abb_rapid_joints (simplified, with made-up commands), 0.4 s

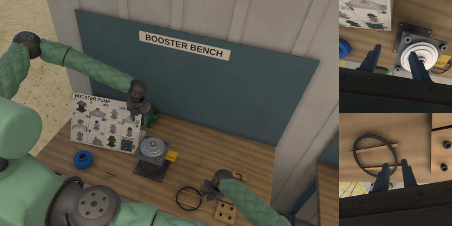R joints 86 85 -122 117 -93 51 -151, 516 -503 806, 0 26 -97, 0 -97 -26, 24. L joints 102 19 -112 104 97 -69 81, 695 -76 1013, -1 0 -100, -1 -100 0, 58. Torso joints 753. Base. Camera -151 -510 1997, 68 22 -70, 34 -94 4
T_ROB_R: MoveAbsJ [86.4,85.0,-121.6,116.8,-93.3,50.8,-151.4], v10, fine, tool0;
T_ROB_R: g_MoveTo 24.4;
T_ROB_L: MoveAbsJ [102.0,19.2,-112.4,104.5,97.0,-69.2,81.3], v10, fine, tool0;
T_ROB_L: g_MoveTo 57.5;
Set_torso [753.0];
Set_base [0.0,0.0,0.0];

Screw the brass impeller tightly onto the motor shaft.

T_ROB_R: MoveAbsJ [86.4,85.0,-121.6,116.8,-93.3,50.8,-151.5], v10, fine, tool0;
T_ROB_L: MoveAbsJ [103.4,26.7,-113.0,102.3,98.7,-71.0,71.3], v300, fine, tool0;
